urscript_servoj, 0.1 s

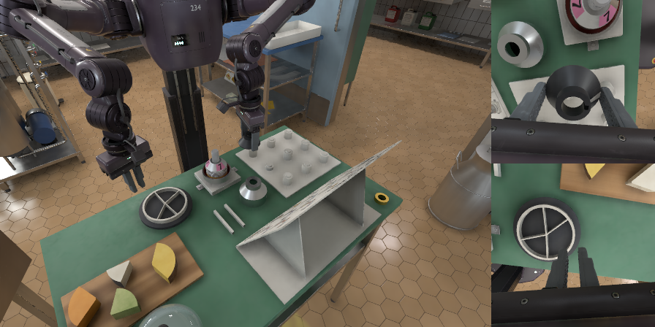R joints 114 45 -127 83 -71 18 104, 550 -323 1007, 1 0 -100, 39 -92 0, 13. L joints 105 14 -113 88 -71 15 68, 503 39 992, 1 1 -100, -100 9 -1, 71. Torso joints 788. Base. Camera 1103 -301 1505, -66 36 -67, 48 88 0
servoj([1.9814, 0.7778, -2.2182, 1.4539, -1.2466, 0.3169, 1.8116]) # right
rq_move(225) # right
servoj([1.8363, 0.2414, -1.9739, 1.5303, -1.2472, 0.2576, 1.1870]) # left
rq_move(91) # left
set_torso([0.788])
set_base([0.000, 0.000, 0.0000])

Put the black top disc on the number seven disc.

servoj([1.9821, 0.7784, -2.2179, 1.4550, -1.2472, 0.3168, 1.8122]) # right
servoj([1.8580, 0.0934, -1.9643, 1.4828, -1.2344, 0.3066, 1.4243]) # left
rq_move(121) # left
